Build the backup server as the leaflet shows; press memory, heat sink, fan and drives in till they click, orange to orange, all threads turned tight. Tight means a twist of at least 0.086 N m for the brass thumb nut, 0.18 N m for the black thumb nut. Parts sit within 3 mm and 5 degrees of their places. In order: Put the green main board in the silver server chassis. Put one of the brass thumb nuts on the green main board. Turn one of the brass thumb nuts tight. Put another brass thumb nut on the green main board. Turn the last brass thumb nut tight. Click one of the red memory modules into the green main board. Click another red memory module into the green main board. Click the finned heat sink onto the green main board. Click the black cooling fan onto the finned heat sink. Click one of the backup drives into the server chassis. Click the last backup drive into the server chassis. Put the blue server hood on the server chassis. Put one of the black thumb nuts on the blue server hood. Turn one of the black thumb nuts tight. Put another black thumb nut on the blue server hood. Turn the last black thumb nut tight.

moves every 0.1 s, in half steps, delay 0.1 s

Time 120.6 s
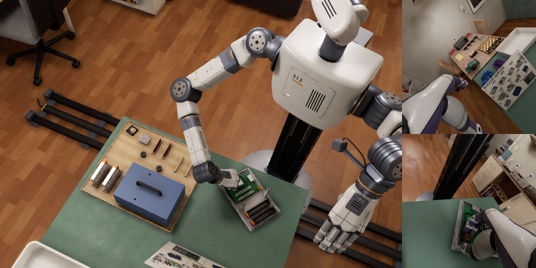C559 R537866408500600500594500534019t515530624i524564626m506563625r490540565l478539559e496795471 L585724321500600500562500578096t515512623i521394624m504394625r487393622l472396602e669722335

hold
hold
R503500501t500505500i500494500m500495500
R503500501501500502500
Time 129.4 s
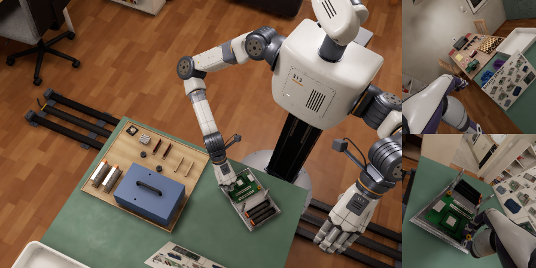C559 R538866409500600501534501406006t516537624i523556625m506559625r490540561l479540555e508804510 L585724322500600500562500578096t515512623i521394624m504394625r487393622l472396602e669722335

R501500497498614501500
R499500498499622503500r500501497l500501498
R500498500501620502500
R499498503501582502500i498495498r500501498l500501498
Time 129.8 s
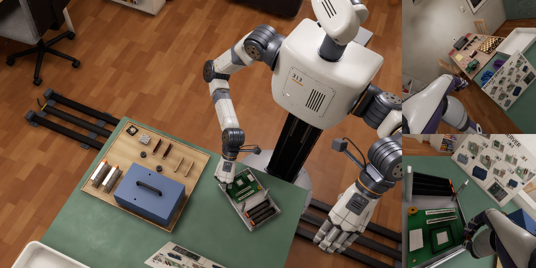C559 R539866409501600500455500411006t515537624i524555624m506559625r490541558l479540553e541820513 L585724322500600500562500578096t515512623i521394624m504394625r487393622l472396602e669722335

Rt500513496i499496498m500491496
Rt500505499i500498500m500496499r499500500l501500500
R498500501501496502500t500499500i500501500m500501500r500500501l500499501
R497500499501456502500t500497500i500503500m500503500
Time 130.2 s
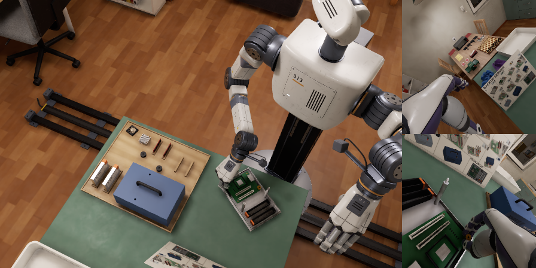C559 R539866409500600500434500425007t516536624i524556625m507560626r490541557l479541552e548822511 L585724322500600500562500578096t515512623i521394624m504394625r487393622l472396602e669722335

R497500499503408501500t499497499i500504499m500504499l500500501
R497500499502382499500i500503500m500503500e313428513
R498500501501378497500
R497500502501386497500
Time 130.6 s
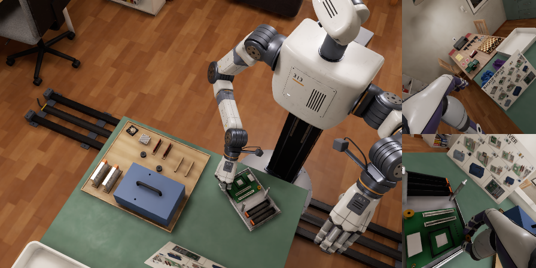C559 R538866409499600501490500401014t515532623i524560624m506563625r490541558l478541553e517810512 L585724322500600500562500578096t515512623i521394624m504394625r487393622l472396602e669722335

R497500502501392497500
R496500500501396497500
R497498499501400497500t500499501i500502500r500500502l500500502e434452431
R497498499501400497500r500498503
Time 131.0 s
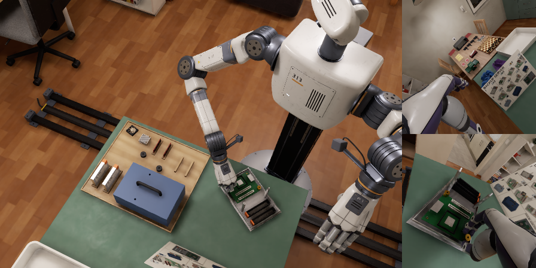C559 R538866409499600501560501420015t515532623i524560625m506564626r490541558l478541553e497796500 L585724322500600500562500578096t515512623i521394624m504394625r487393622l472396602e669722335

R499500498501390497500t500499501i500502501r500498503
R501498497501380497500t500502501i500498501m500495500r500499506l501498506
R502498496501374497500t500504500i500496500m500494499
R502496496502374496500t500505500i500494500m500494499
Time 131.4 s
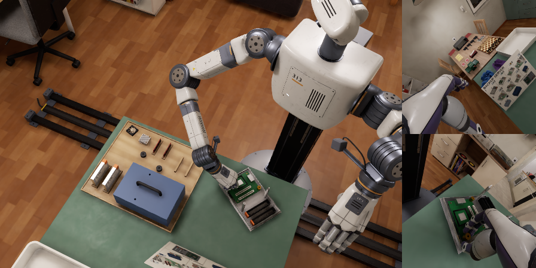C559 R537866409498600500597501475016t515531624i524562626m506563626r490539562l478540556e494794487 L585724322500600500562500578096t515512623i521394624m504394625r487393622l472396602e669722335

R501496497503412498500t500506500i500494500m500499500l500500501
R499496498502462499500t500502499i499499499m500499499
R498500501500530500500t501508497i498495498m500496498r500501499l500501498
R499500503500584500500t501512495i498493497m500494497r500500497l500500497
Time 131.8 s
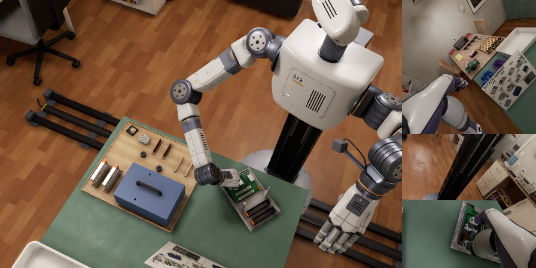C559 R538866409499600500595500533009t515535625i524560626m506559625r490540566l479539560e495795473 L585724321500600500562500578096t515512623i521394624m504394625r487393622l472396602e669722335

R499500503500616500500i498492497l501500497
R499498503500624500500t502513496i498492497m499494498r500500497l501500497
R501498502497618499500t502514495i498491497m499493497r500500497
R501498502497608499500t502516494l500500498e528516594
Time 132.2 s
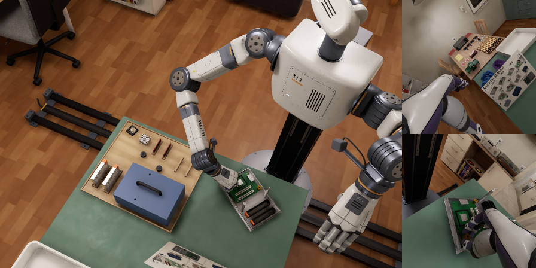C559 R538866409499600501589501455007t515537624i524559625m506558625r491540562l479539556e495795494 L585724322500600500562500578096t515512623i521394624m504394625r487393622l472396602e669722335

R503498501497602499500i498490496r500500497l500500498
R503498501498600501500l500500498e566544572
R504498500498600501500t503516494m500493497r499500497l500501498
R505498497498606501500
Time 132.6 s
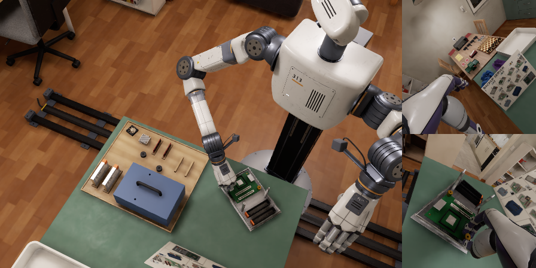C559 R538866409500600501538501407006t513537624i524558625m506558625r491540559l479539554e507803509 L585724322500600500562500578096t515512623i521394624m504394625r487393622l472396602e669722335

R503498498498614501500
R503498498498622501500t507517494i498493497r500501499l500501499
R503498498501624502500
R503496498501592502500
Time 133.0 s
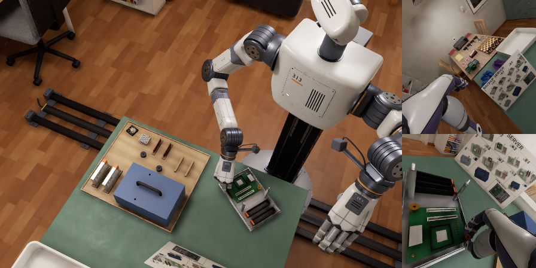C559 R538866409501600500459500409005t510537623i524557624m506557625r490540557l478541552e541820513 L585724322500600500562500578096t515512623i521394624m504394625r487393622l472396602e669722335

R502498499501544502500t509515495i499494498r500501499l500501499
R499498498t503506498i500497499m500496498
R499498498501500502500t499499500i500501500m500499499r500499500l500499500
R500498500501474502500t499497500i500503500m500501499r500499501l500499501
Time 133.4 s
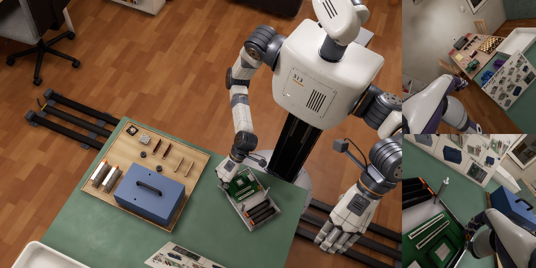C559 R538866409500600500434500425006t510536623i524556624m506559625r490541557l478542551e550822511 L585724322500600500562500578096t515512623i521394624m504394625r487393622l472396602e669722335

R500500500501438502500t500496500i500505500m500503500
R498500501500412500500t500497500e360452524
R498500501501406497500i500502500m500502500
R498500501501404497500
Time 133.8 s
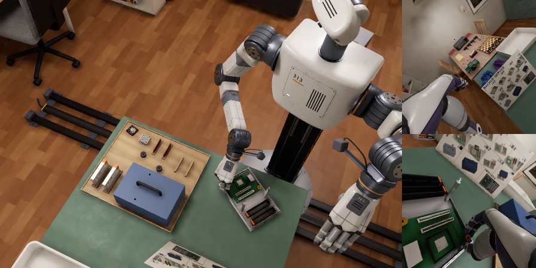C559 R538866409499600500472500404014t510532623i524561624m506561625r490540558l478541552e526814514 L586724322500600500562500578096t515512623i521394624m504394625r487393622l472396602e669722335

R500500500501404497500t502499500i500501500m500501500r500500503l500500502
R498500501501404497500t504499501i500501501l500500503
R497500502501408497500t504498501i500502501m500501501r500499504l501499503
R496498500499434498500t503499501r500501504
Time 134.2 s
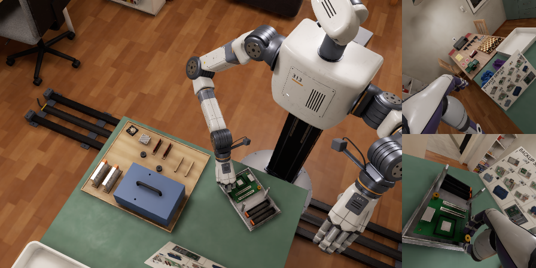C559 R538866409499600501538501408016t512531624i524562625m506562625r490540560l478541554e502800506 L585724322500600500562500578096t515512623i521394624m504394625r487393622l472396602e669722335

R497498499499468498500m500501500r500500504l500500502
R501500502t501500500r500501503l500500502
Rr500500502
Rr500500502l500500502
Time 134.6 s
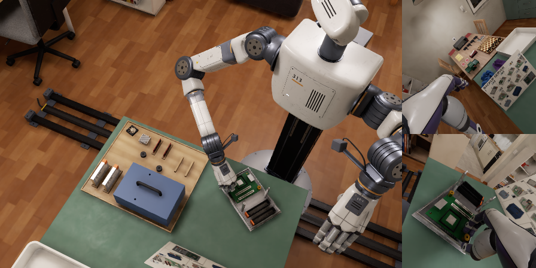C559 R538866409499600500557500418018t514530624i524563625m506563625r490540564l478540557e499798503 L585724322500600500562500578096t515512623i521394624m504394625r487393622l472396602e669722335

Rt501505500i500495500m500495500l501499502
R500502500l501499502
R501502502502498499500t500505500i500495500m500495500
Rt500501500i500494500m500495500
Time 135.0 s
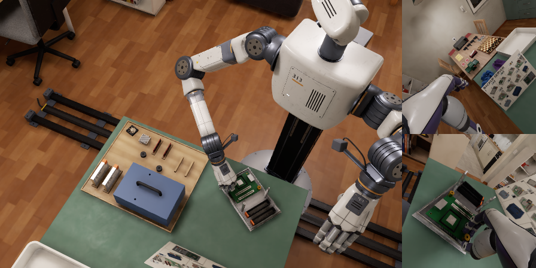C559 R538866409500600500557500418011t515534625i524560626m506559625r490540566l479539559e499797503 L585724322500600500562500578096t515512623i521394624m504394625r487393622l472396602e669722335

Rt501505498i499497499m500498499
Rt502514495i498493497m499494497r500500497l500501498
R501502502500512500500t503522492i498491496m499491495l500500497
R502500503500548500500t503522492i498490496l501500497
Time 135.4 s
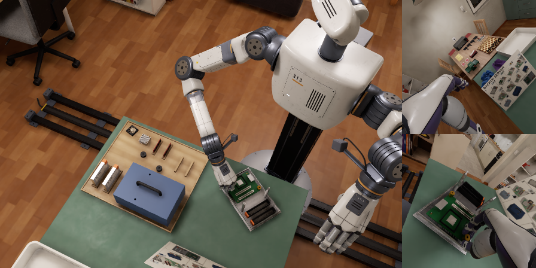C559 R538866409500600501558501419009t515534624i524558626m506558625r490540566l479539559e499797503 L585724322500600500562500578096t515512623i521394624m504394625r487393622l472396602e669722335

R504500502500580500500i498489496m500491496r500500497l501500498
R503500501498570501500m500490496r500500497l501501498
R502498499498536501500m500490495l500500498
Rm499489494r500500497l500500498
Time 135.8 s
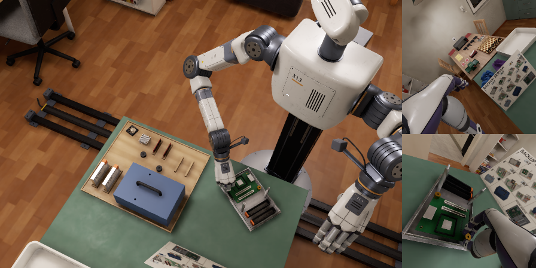C559 R538866410500600500519500402005t512537623i524556625m506558625r491540561l479540555e509805511 L585724322500600500562500578096t515512623i521394624m504394625r487393622l472396602e669722335

hold
Rt508520492r500500497l500501498
hold
hold
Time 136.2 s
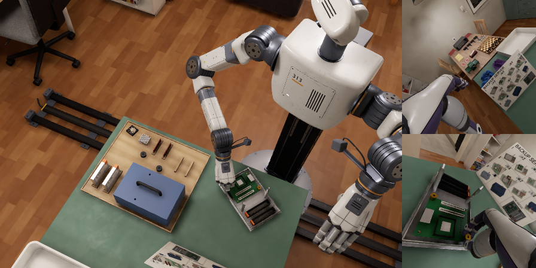C559 R538866410500600500517500401005t512537623i524556625m505558625r491540559l479540553e509805511 L585724322500600500562500578096t515512623i521394624m504394625r487393622l472396602e669722335

Rm501490495r499501499l500501499
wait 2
Rt508520492r500501499l500501499
hold
R502498499
R502498499500514500500r500502499
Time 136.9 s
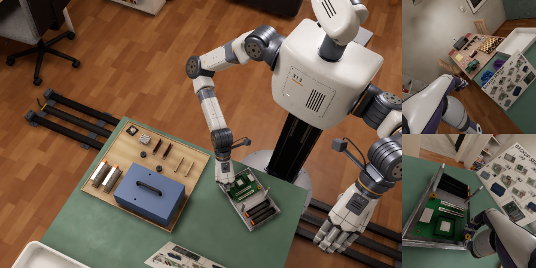C559 R538866409500600500517500401005t513537624i524556625m507558625r490541556l478542551e509805511 L585724322500600500562500578096t515512623i521394624m504394625r487393622l472396602e669722335

R503498498500556500500
R504498500500586500500
R503496501500568500500
R500498500t510521492m499488495
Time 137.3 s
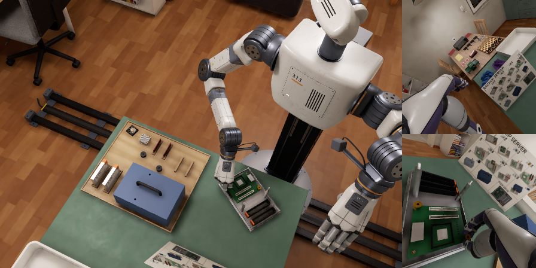C559 R539866410500600500475500403005t511537623i524555625m507559625r490543556l478542551e526814514 L585724322500600500562500578096t515512623i521394624m504394625r487393622l472396602e669722335

hold
Rt512521492m498487494
R499498498500502500500
R501498497500532500500
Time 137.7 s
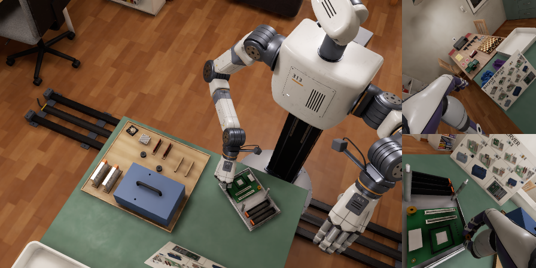C559 R539866410500600501473501404005t512537624i524555625m506558625r490543556l478542551e527815514 L585724322500600500562500578096t515512623i521394624m504394625r487393622l472396602e669722335

R501498497500578500500
R502498499500584500500
R500498500499548503500t513521491m500489495
R499498498
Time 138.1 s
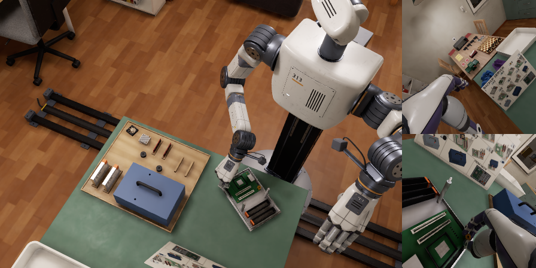C559 R539866409500600500435500424004t511537623i524555625m505558625r490543556l478542551e547822512 L586724322500600500562500578096t515512623i521394624m504394625r487393622l472396602e669722335

hold
R499498498500502500500
Rt510515495i498494497m500491496
Rt503504499i499498499m500498499
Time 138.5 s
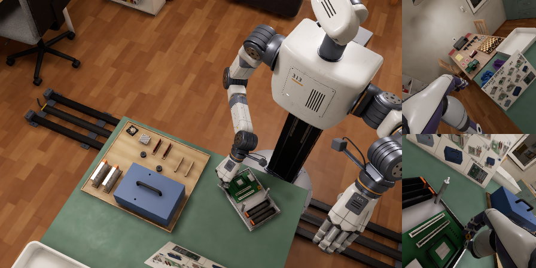C559 R539866410500600500434500425004t512538623i525555625m505558625r490543556l478542551e547822511 L585724322500600500562500578096t515512623i521394624m504394625r487393622l472396602e669722335

R499498498500500500500t500498500i500501500m500502500
Rt500496500i500503500m500504500
R497496499t501494500i500507500m500505500
R498486501t503494500i499508500m501506500r500499502l500500503
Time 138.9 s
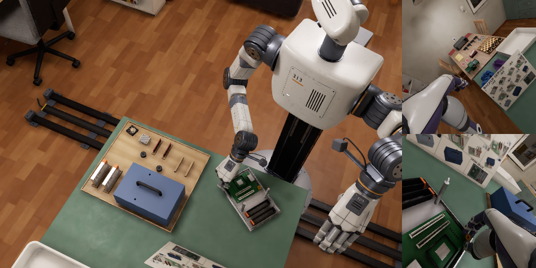C559 R539865409500600500435500424012t511533623i525559625m504562625r490543556l478542551e547822511 L585724322500600500562500578096t515512623i521394624m504394625r487393622l472396602e669722335

R500476500t504496501i499507501m501503500r500498506l501498505
R500472500i499503501m502500500r500498505l501497506
R500476500m501499500r500497504l500498503
R501484502i500499500r500498503l500500502
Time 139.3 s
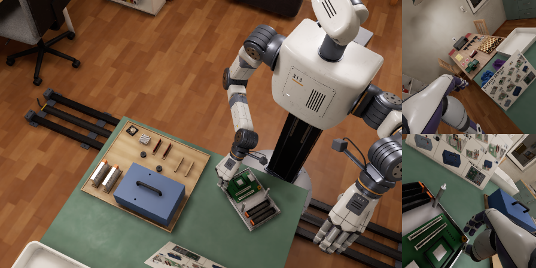C559 R538860409500600500434500425020t514529624i524565625m506564625r490540561l479539557e547822511 L585724322500600500562500578096t515512623i521394624m504394625r487393622l472396602e669722335

Rr500499503l500500502
Rl501499502
Rl501499502
Rr500501501
Rr500501501l500500501
Rr500501501
R500502500
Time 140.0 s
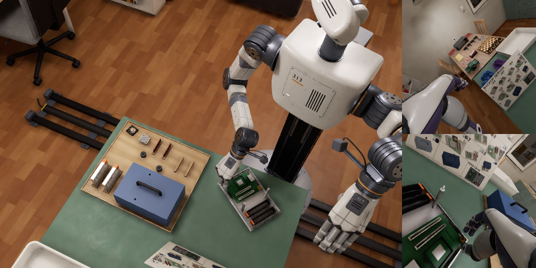C559 R539860409500600500434500425020t515529624i524564625m506564625r490540565l479539559e547822511 L585724322500600500562500578096t515512623i521394624m504394625r487393622l472396602e669722335

Rr500500501
hold
hold
R485488510500488500500t500505500i500495500m500495500
R468478521500474500500
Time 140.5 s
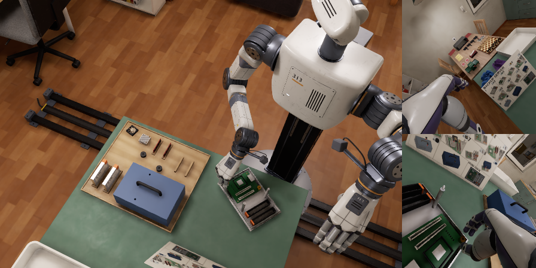C559 R539860410500600500435500424020t515529624i524564625m506564625r490540566l479539560e545821512 L585724322500600500562500578096t515512623i521394624m504394625r487393622l472396602e669722335

R443474537500454500500t500503500i500497500m500498500
R424478549498436501500t501506498i499497499m500497499r500500499l500500499
R409482559497424499500t501500500i500499500m500499500r499500500l501500500
R408484560499422498500t501506498i500497499m500497499r500500499l500500499
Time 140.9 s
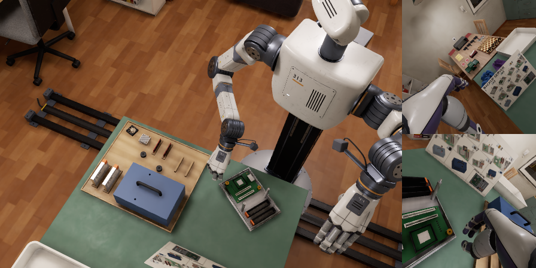C559 R526855417499600500466499406009t515535624i523559625m506560625r490540566l479539559e518804525 L585724322500600500562500578096t515512623i521394624m504394625r487393622l472396602e669722335

R415488553499432498500t501511497i499494498m500495498r500500497l500500498
R427490545499442498500t501515495i499492498m500493497l501500497e394356513
R433494541499448498500t501510497i499495499m500495498r500500497
R433496541499452498500t499491503i501505502m500504502r500500502l500500502
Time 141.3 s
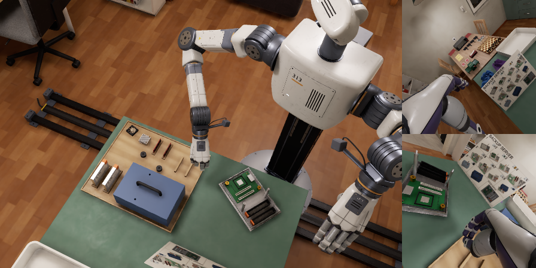C559 R510853428500600499513499401000t516545621i523554624m506554623r490540563l479539557e496776529 L585724322500600500562500578096t515512623i521394624m504394625r487393622l472396602e669722335

R437498538499454498500r500500502
R440498536497454499500r500501503
R438500540498448497500
R428500547498438497500r500500501
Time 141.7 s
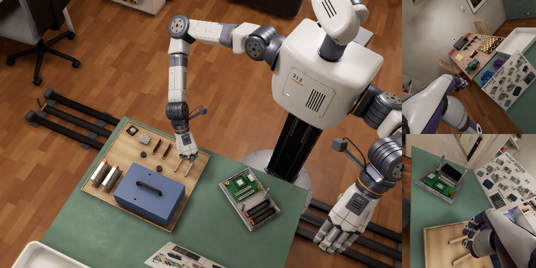C559 R499853434500600499541499409007t515536624i524559626m506558625r490540565l479539559e492768528 L585724322500600500562500578096t515512623i521394624m504394625r487393622l472396602e669722335

R422502548498432497500
R418506550499430498500
R426512548499434498500
R443518537499448498500
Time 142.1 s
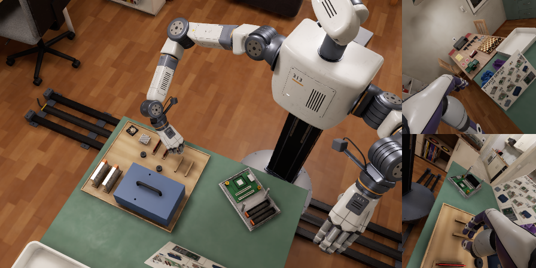C559 R481853445503600498580496441009t515535624i524559626m506559625r490540566l479539559e490773522 L585724322500600500562500578096t515512623i521394624m504394625r487393622l472396602e669722335

R465520523502468499500
R486514511503484501500
hold
R500500500
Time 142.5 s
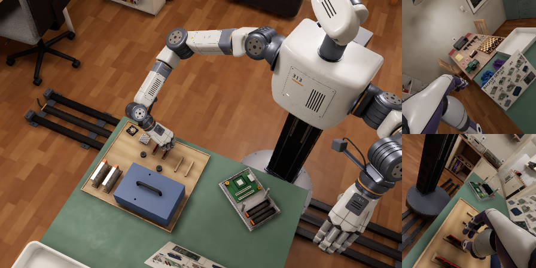C559 R474856450504600498591495458009t515535624i524559626m506559625r490540566l479539559e490777517 L585724322500600500562500578096t515512623i521394624m504394625r487393622l472396602e669722335

R500500500500500500500
hold
hold
R501510497
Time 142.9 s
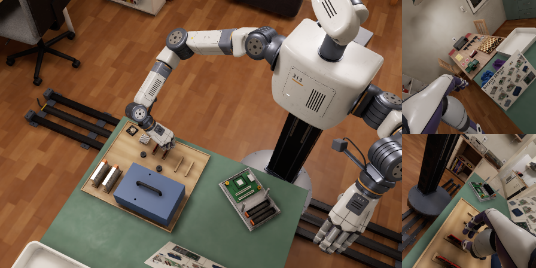C559 R474856450504600498591496458009t515535624i524559626m506559625r490540566l479539559e490777517 L585724322500600500562500578096t515512623i521394624m504394625r487393622l472396602e669722335

R501522494
R501530494
R501530497
R500526500
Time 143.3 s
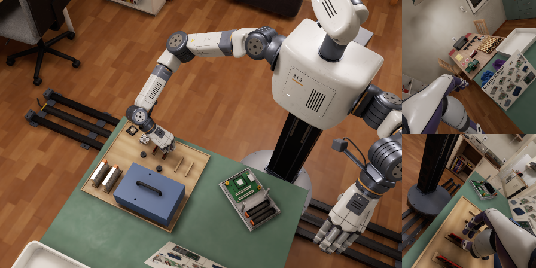C559 R474861449504600498591495458009t515535624i524559626m506559625r490540566l479539559e491780515 L585724322500600500562500578096t515512623i521394624m504394625r487393622l472396602e669722335

R500522500t500502500i500497500m500498500
R500514500t500505500i500494500m500496500
R500506500500498500500m500495500
Rt500505500i500493499m500495500
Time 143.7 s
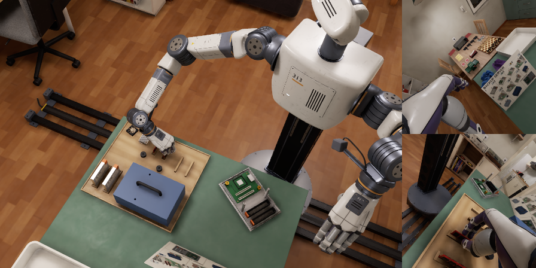C559 R474865449504600498591495458003t515538624i524556626m506556625r490540566l479539559e491782514 L585724322500600500562500578096t515512623i521394624m504394625r487393622l472396602e669722335

Rt500500499i500498499m500495500
R500500500500502500500t501508497i499495498m500498498
Rt502519492i497491496m499494496r500500497l501501498
R500496500t503529488i496487495m499491494
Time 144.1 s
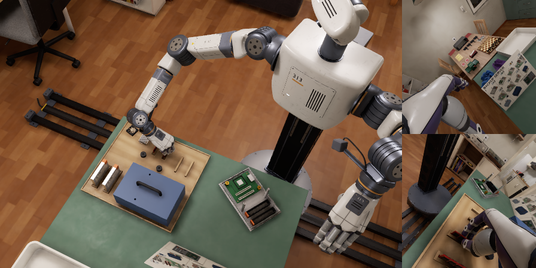C559 R474865449504600498591495458000t515538624i524553625m506554625r490540565l479539559e491782514 L585724322500600500562500578096t515512623i521394624m504394625r487393622l472396602e669722335

R500488500t503527488m499489494r500500497l501500497
R500480500i497486494r500500497l500500498
R500472500r500500497l500500498
R500478500r500500497l500500498
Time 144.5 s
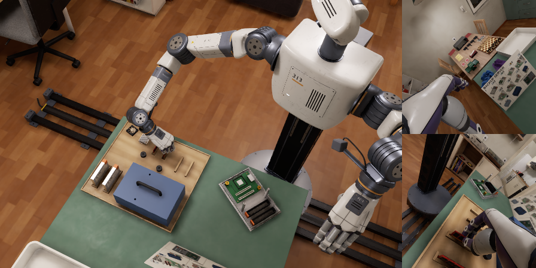C559 R474861449504600499591496458000t515540624i524553626m506554625r490540561l479540556e491780515 L585724322500600500562500578096t515512623i521394624m504394625r487393622l472396602e669722335

Rt503523490i496488495r500500497l500501498
Rt503518492i497491496m499491495l500501498
Rt502513495i498493497m500494497r499501498l500501498
Rt502507497i499496498m500497498r499502500
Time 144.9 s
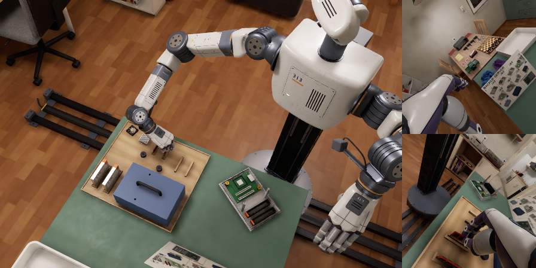C559 R474860449504600498591495458000t515540624i524553625m506554625r490540559l479541553e491779516 L585724322500600500562500578096t515512623i521394624m504394625r487393622l472396602e669722335

R505496497t501506498m500497499l500500501
R520484487500504500500i498497499m500497499r500501502
R541476476500510500500r500500503l501499502
R568474461500514500500l501499502
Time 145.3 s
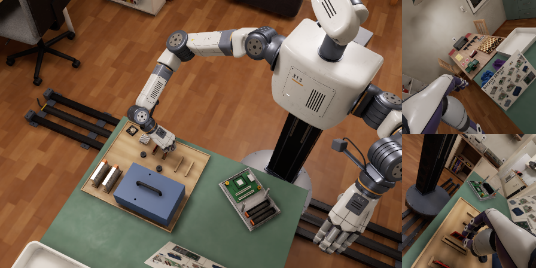C559 R478857446504600498589496455000t515539624i523554626m506554625r490541560l478541554e491778518 L585724322500600500562500578096t515512623i521394624m504394625r487393622l472396602e669722335

R588478448500518500500e502486518
R600482440500522500500
R605484437499522498500
R606488439499522498500
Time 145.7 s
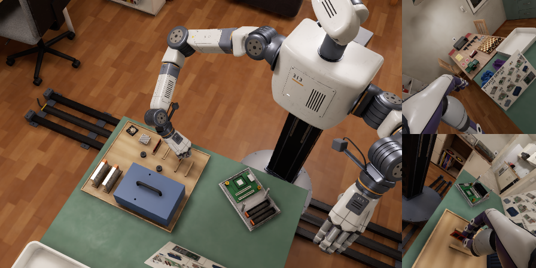C559 R498853435504600498582496443000t515539624i523554626m507554625r490541562l479540556e491777520 L585724322500600500562500578096t515512623i521394624m504394625r487393622l472396602e669722335

R605490437497522499500
R605494437499522498500
R603496438499522498500
R606500436500522500500
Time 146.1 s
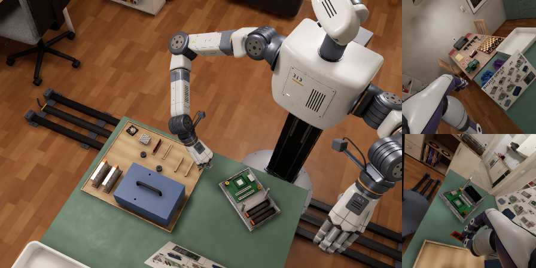C559 R520852422504600497572495431000t515539624i523554626m507554625r490541562l479540556e493784516 L585724322500600500562500578096t515512623i521394624m504394625r487393622l472396602e669722335

R605502437498522501500
R605506437499524498500
R604510440499524498500
R596518443500522500500
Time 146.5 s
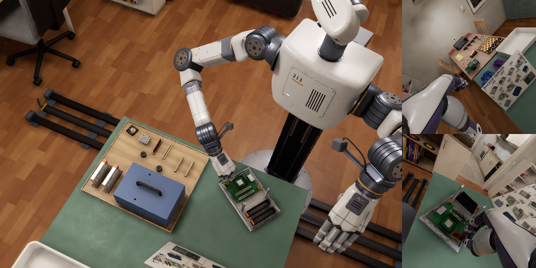C559 R541853410504600497560495420000t515539624i523554626m507554625r490541562l479540556e500797507 L585724322500600500562500578096t515512623i521394624m504394625r487393622l472396602e669722335

R584526450498518501500
R558532465498512501500
R534532483500508500500
R515518493
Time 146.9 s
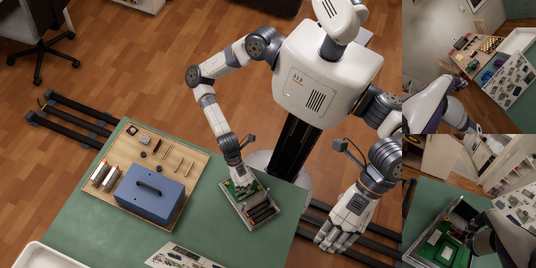C559 R555859402503600496552495415000t515539624i523554626m507554625r490541562l479540556e510809500 L585724322500600500562500578096t515512623i521394624m504394625r487393622l472396602e669722335

hold
hold
hold
R498504501497504499500
R497508502496508498500i500496499m499496498
